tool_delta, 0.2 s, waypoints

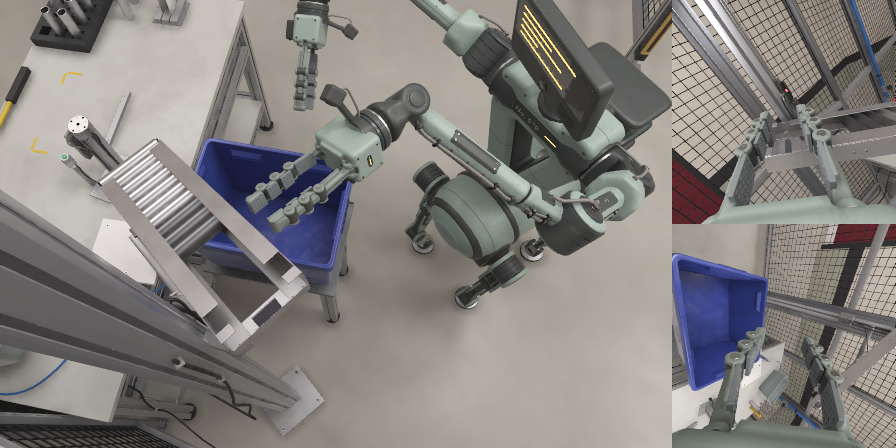R -95 895 629, -13 61 -78, -16 -79 -59, 56. L -103 610 266, -74 -7 -67, -64 36 68, 39. Camera 2049, -3 93 37, 100 3 0

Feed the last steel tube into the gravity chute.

R500500500500500500500 L511513454500501500500
